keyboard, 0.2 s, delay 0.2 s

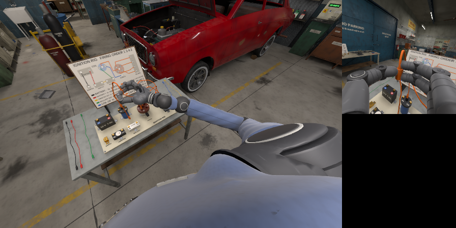R -283 420 493, -94 1 34, 34 -7 94, 5, tips 0 -14 157, 15 13 159, -15 15 160. Base. Camera 1722, 0 79 61, 100 0 0

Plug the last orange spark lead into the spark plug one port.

> d1 x5 B -14 -34 -0.4
